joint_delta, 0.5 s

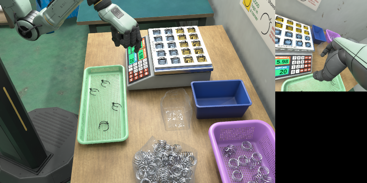R joints 79 14 118 -11 -96 13, 162 -534 208, 0 -1 -100, -12 -99 1, 42, tips 19 14 149, 20 98 150, 8 52 89, -13 48 79. Torso joints 654. Base. Camera -580 -956 822, 62 33 -71, 43 -90 -4

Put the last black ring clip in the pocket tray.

R543431638524429457501t500500500i500500500m500500500r500500499 B500500500
